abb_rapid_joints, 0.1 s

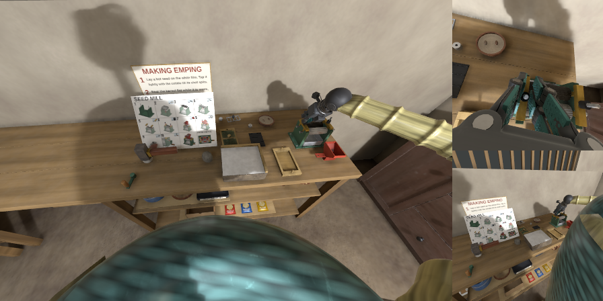R joints 92 61 84 108 66 61 46, 840 -319 166, 56 7 -82, 13 -99 0, 16. Torso joints 632. Camera 126 11 676, 63 10 -77, 15 -99 0
MoveAbsJ [92.3,61.0,84.5,107.6,65.6,60.6,46.2], vmax, fine, tool0;
g_MoveTo 15.8;
Set_torso [632.2];

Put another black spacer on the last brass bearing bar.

MoveAbsJ [92.0,60.9,84.2,107.6,65.2,60.2,46.5], vmax, fine, tool0;
g_MoveTo 0.0;
